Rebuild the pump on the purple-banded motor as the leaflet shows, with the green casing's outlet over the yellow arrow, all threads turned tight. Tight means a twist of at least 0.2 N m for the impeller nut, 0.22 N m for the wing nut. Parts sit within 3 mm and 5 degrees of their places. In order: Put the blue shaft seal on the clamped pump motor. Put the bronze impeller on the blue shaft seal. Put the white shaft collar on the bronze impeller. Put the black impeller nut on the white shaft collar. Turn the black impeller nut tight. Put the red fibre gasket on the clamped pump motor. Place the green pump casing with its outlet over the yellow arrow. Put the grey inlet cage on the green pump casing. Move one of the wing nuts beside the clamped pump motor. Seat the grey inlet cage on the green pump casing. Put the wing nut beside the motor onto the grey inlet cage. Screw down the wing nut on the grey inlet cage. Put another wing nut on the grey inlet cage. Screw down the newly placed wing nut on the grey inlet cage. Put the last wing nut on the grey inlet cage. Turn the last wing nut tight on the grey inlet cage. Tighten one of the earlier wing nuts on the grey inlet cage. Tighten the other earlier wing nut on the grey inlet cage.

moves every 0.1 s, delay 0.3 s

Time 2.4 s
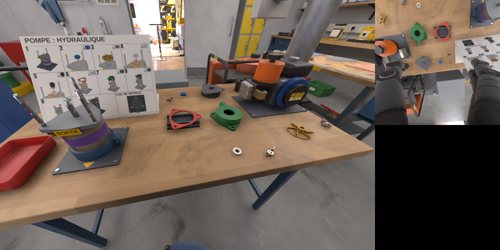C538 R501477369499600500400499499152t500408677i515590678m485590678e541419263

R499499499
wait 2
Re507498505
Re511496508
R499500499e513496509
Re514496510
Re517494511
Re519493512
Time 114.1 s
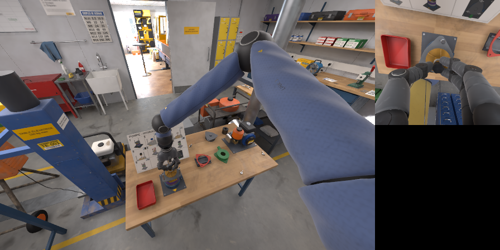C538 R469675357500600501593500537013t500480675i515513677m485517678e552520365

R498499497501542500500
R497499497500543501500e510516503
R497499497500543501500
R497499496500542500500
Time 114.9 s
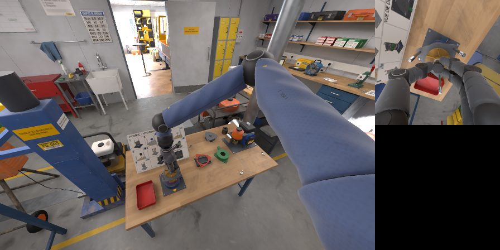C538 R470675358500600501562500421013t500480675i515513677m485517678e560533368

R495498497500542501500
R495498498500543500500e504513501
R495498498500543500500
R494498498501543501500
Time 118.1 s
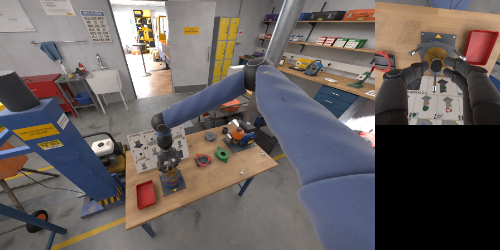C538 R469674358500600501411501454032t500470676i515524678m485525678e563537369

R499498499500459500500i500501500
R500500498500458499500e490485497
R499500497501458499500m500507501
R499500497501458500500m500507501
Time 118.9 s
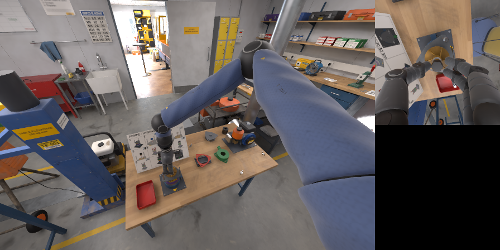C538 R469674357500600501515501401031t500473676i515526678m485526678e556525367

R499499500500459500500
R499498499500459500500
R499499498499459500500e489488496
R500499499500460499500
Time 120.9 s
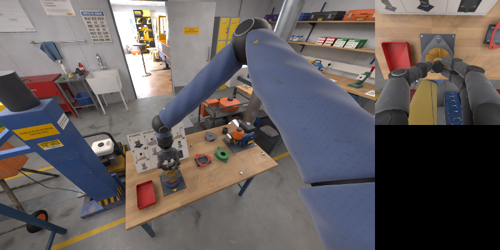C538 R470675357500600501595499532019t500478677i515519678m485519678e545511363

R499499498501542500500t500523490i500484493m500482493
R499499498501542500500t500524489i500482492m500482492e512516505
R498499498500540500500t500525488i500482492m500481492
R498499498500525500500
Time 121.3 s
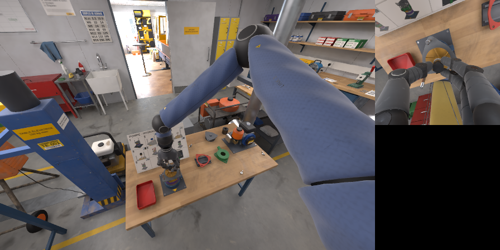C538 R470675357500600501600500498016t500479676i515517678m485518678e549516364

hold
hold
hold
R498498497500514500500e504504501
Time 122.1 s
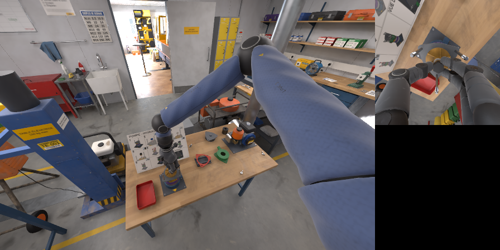C538 R470675358501600501575500434013t500480676i515516677m485516677e554522366

R497498497501532500500
R497498497501520500500
hold
hold
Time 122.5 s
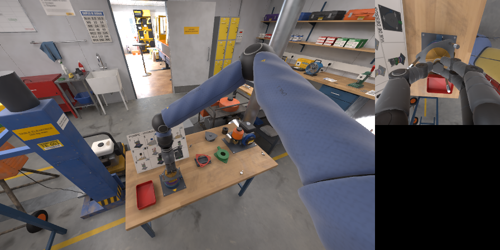C538 R470675357500600501533501406013t500480676i515515677m485516677e557528367

R497498497500514501500e505506501
R497498497500528501500
R497498497500534501500e505512501
R496498497500535500500
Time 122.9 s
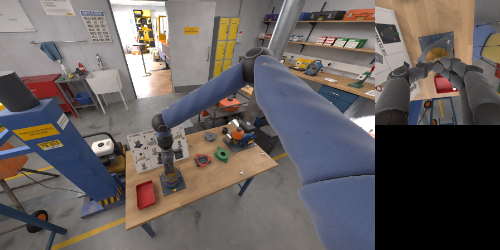C538 R470675358501600501516501401013t500480676i515515677m485516677e558530368

R496498497500535500500
R496498497500532501500
R496498497501520501500
R495498498501508500500
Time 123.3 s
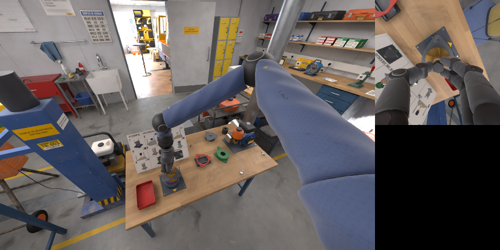C538 R470675357500600501470501405013t500480676i515515677m485516677e560534368

R495498498500502500500
Ri500486493
R495498498500499500500t500519492i500489495m500486494
R495498498500493500500t500507498i500496499m500495499
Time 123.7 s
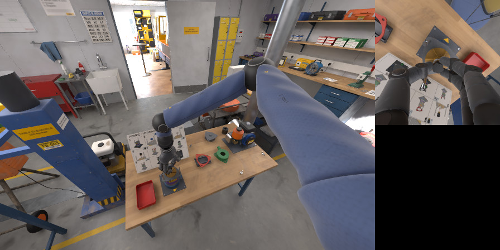C538 R470675357500600502443501418013t500480676i515514677m485516677e562538369

R495497498500487500500t500499500i500501500m500501500e499493500
R496491498500490500500t500498500i500502500m500502500e500491499
R496485499t500498500i500503500m500504500e501488498
R497478499t500498499i500503499m500505500
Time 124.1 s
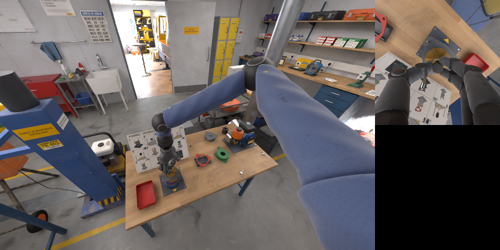C538 R470675357500600501446501416014t500479676i515514677m485516677e562537369

R498474499t500492499i500512500m500510500
R500479499t500494500m500509501
R500486499
R499492499
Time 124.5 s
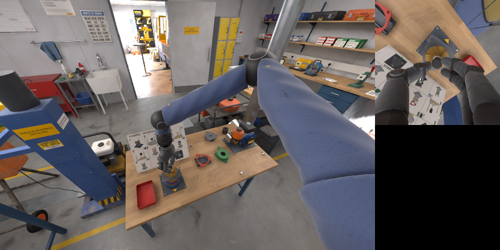C538 R469669357500600501454501411021t500475676i515518677m485520677e562531368

Rm500502500
hold
hold
R503492502500499500500t500496501i500505501m500505500
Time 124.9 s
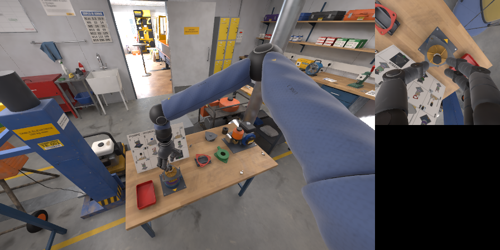C538 R469663357500600501454501411037t500469676i515529678m485528678e563527367

R510485507501498501500t500487501i500513501m500513500
R524485518504496502500t500480500i500521500m500520500
R536489527508495504500t500475500i500525500m500525500e548488491
R543493531514494506500t500474500i500527500m500527500e559492488
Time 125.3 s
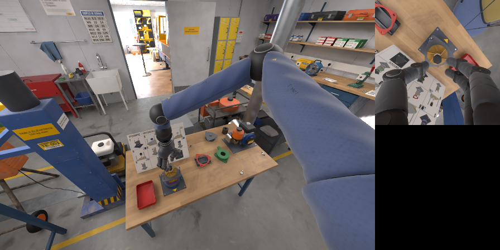C538 R470662358500600501455501411040t500468677i515530678m485531678e565526367

R545497532520493508500t500476500i500527500m500527500e565500485
R544501531524494507500t500482499m500518499e562506484
R543504531524494504500t500488499e557512484
R542509533514494499500i500503499e548513485
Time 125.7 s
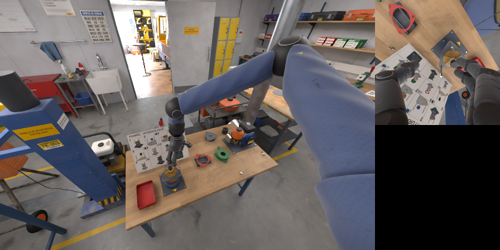C538 R484657369494599513461510409095t500440677i515558679m485558679e584521363

R542515535502495494500t500498500
R538523534490495491500t500501500
R532531530480495490500
R525540524477497492500e486520510
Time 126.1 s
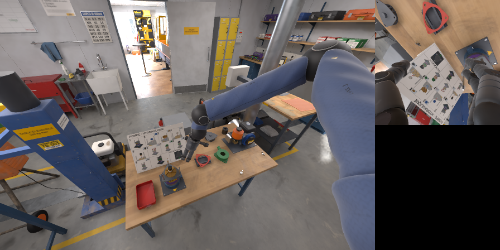C538 R502659385485591540468534411131t500422677i515576678m485575678e607524357

R518547518478498494500e476528515
R511546511485498496500
R506540505493499498500
R502530500498500499500
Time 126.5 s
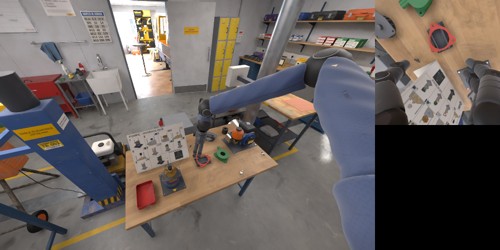C538 R518673398496599515478514403131t500422677i515576678m485576678e608530358

R500518498500500499500
R499508499
hold
hold
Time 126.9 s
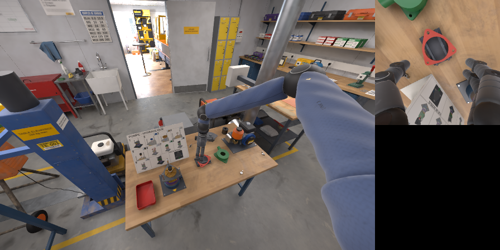C538 R522692400499600499480499402131t500423677i515576678m485576678e602542361

hold
hold
R503507497
R507517495e502512500
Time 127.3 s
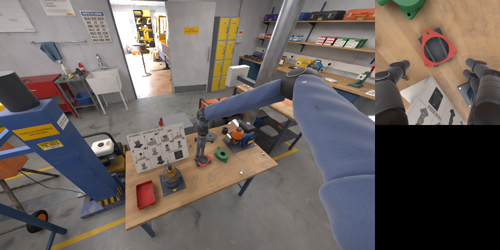C538 R522694401500600500480500402131t500422677i515576678m485576678e601544362

R510525494e506522499
R509526495e513534497
R507524496
R505520496
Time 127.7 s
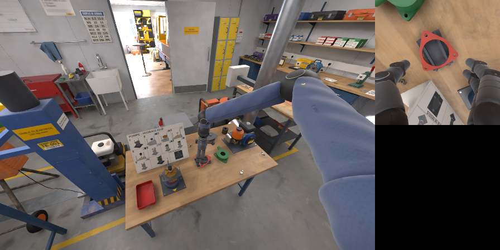C538 R524699400500600500480500402131t500422677i515576678m485576678e601546362

R500514498e502519499
R499511498e503519498
R499506499e503512498
Re501505499
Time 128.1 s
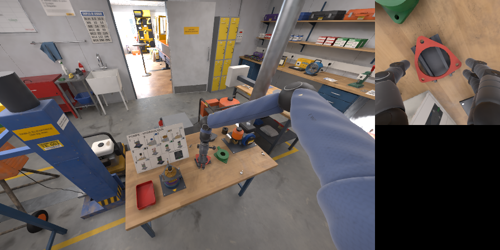C538 R527710398500600500480500402131t500423677i515576678m485576678e604557361

hold
hold
Rt500504500i500495500m500495500
Rt500505500
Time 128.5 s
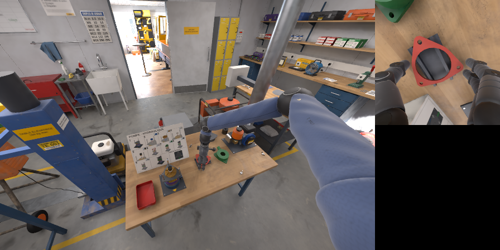C538 R527713398500600500480500402131t500423677i515576678m485576678e605563361

Ri500495500m500495500
Rt500503500i500494500m500494500
Ri500494500m500494500
Rt500502500i500494500m500494500
Rt500503500i500494500m500494500
Rt500499500i500494500m500494500
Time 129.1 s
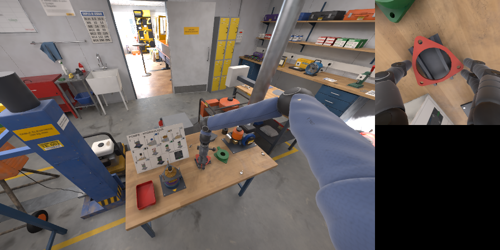C538 R527713398500600500480500402120t500427677i515570678m485570678e606563361

Rt500502500i500498500m500498500
Rt500507501i500497501m500497501
Rt500512501i500494501m500495501
Rt500512502i500492501m500493501
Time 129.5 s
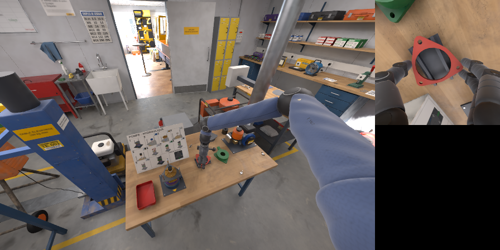C538 R527713398500600500480500402114t500428676i515564678m485564678e606563361

R499498499t500512501i500490500m500490500
R499496499
R499494499i500490500m500490500
R499491499
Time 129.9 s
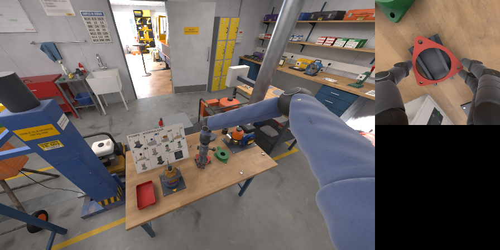C538 R527713398500600500480500402111t500430677i515564678m485564678e606563361

R499489499
R499487499
R499487499
R500488499
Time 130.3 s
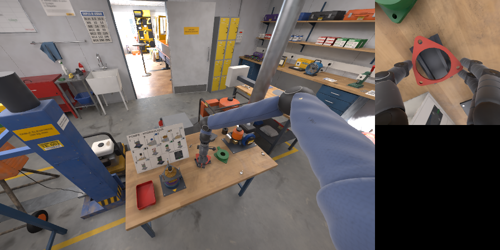C538 R527710398500600500480500402111t500430677i515563678m485563678e606561361

R500491499
R499495499
hold
hold
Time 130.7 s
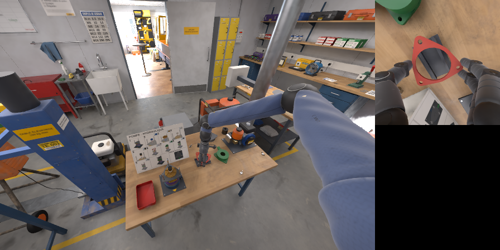C538 R527706398500600500480500402111t500430677i515563678m485563678e607558360

hold
R499488499
R498476499
R495461497500501500500e504477498
R490452493500502500500e502470498
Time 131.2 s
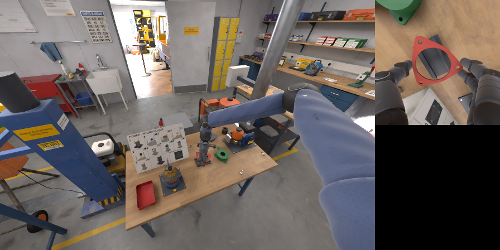C538 R527705398500600500480500402111t500430677i515563678m485563678e607558360

R481445489500503500500
R474446485499505499500
R466452480499507499500
R459459476500508500500e478481506
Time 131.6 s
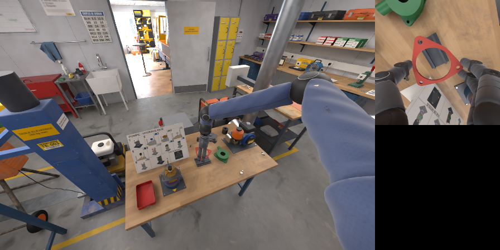C538 R524687397499600501478501402111t500430677i515563678m485563678e609547359

R453467473500508500500e474485508
R451474471499509500500e467492510
R449480470499510500500e463497511
R448483469500510500500e460499511
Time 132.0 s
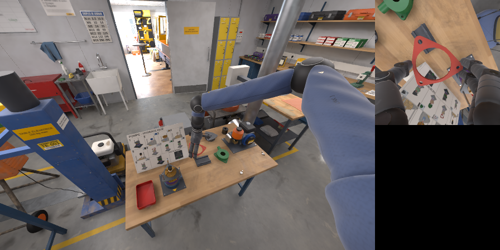C538 R509667388500600501468501405111t500430677i515563678m485563678e604536360

R448487468500510500500e459499510
R447488468500510500500e456500509
R447489469500510500500e450487506
R451494470500509500500e448482503
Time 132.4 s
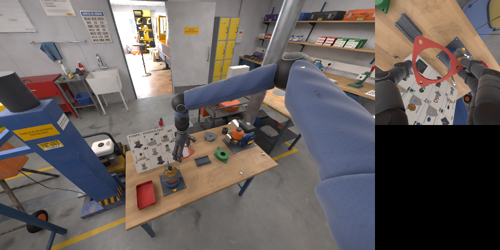C538 R487660374500600501454501411111t500430677i515563678m485563678e588533365

R464506478500507500500e463498503
R479518487500504501500
R492521495
R499517498
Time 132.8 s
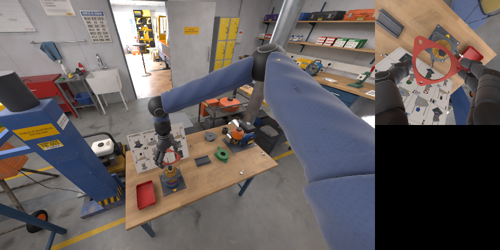C538 R468656363500600502443501418111t500430677i515563678m485563678e566527367

R500509499
R499502498500500500500
hold
hold
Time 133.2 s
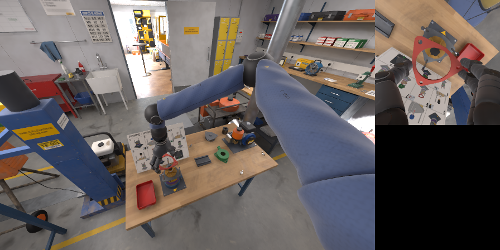C538 R463665360500600501440501420111t500430677i515563678m485563678e560533368

hold
R500499500
hold
hold
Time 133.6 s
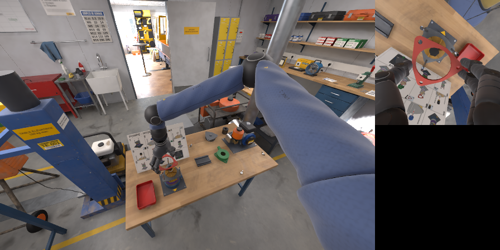C538 R463665360500600501440501420111t500430677i515563678m485563678e560534369

hold
R504500494
R509502491
R512503490
R511505490499500500500
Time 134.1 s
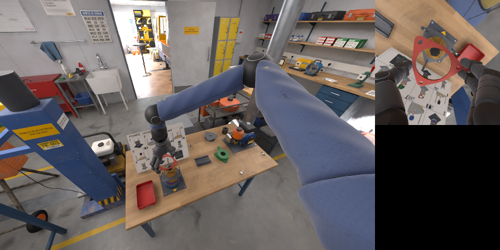C538 R463665360499600501440501420111t500430677i515563678m485563678e560534368

R506506494
R501507497
R498506498
R498505499
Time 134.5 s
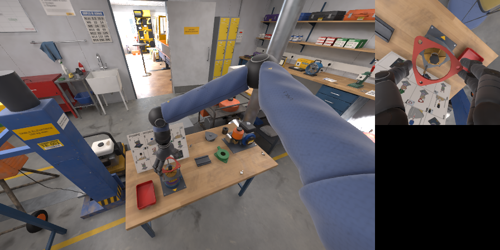C538 R468666356499600501440500420111t500430677i515563678m485563678e564535369

R499503499
R499500499
hold
hold
